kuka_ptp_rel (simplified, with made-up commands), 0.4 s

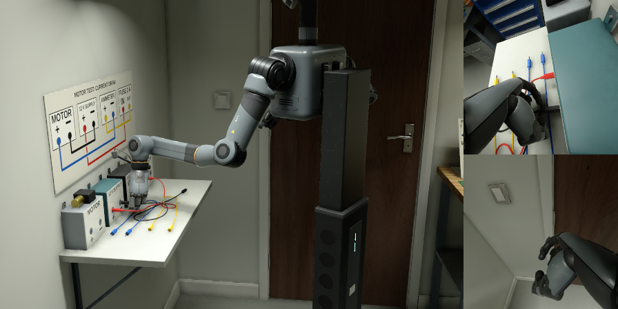R joints -15 62 -28 133 -6 -69 143, 471 -297 1112, 55 33 -76, 37 -92 -14, 11, tips 18 27 108, 26 65 109, 6 44 75, -13 40 67. L joints 8 23 5 82 9 -97 141, 487 480 964, 42 -15 -90, 73 -53 43, 11, tips 17 -28 108, 26 -67 109, 6 -43 70, -13 -40 63. Torso joints 899. Base. Camera -853 1541 1611, 61 -75 -27, -78 -63 -1

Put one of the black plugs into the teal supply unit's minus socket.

R: PTP_REL {A1 0.07, A2 -0.04, A3 -0.03, A4 -0.10, A5 0.03, A6 0.05, A7 -0.02}
R: GRIP(11.2)
L: PTP_REL {A1 0.02, A2 -0.01, A3 -0.05, A4 0.02, A5 -0.03, A6 -0.04, A7 0.05}
L: GRIP(4.4)
L: SET_thumb({thumb_x -0.1, thumb_y -3.9, thumb_z 0.0})
L: SET_index({index_x -0.7, index_y 5.4, index_z -0.3})
L: SET_middle({middle_x 0.0, middle_y 0.2, middle_z 2.7})
L: SET_ring({ring_x 0.2, ring_y 0.2, ring_z 1.4})
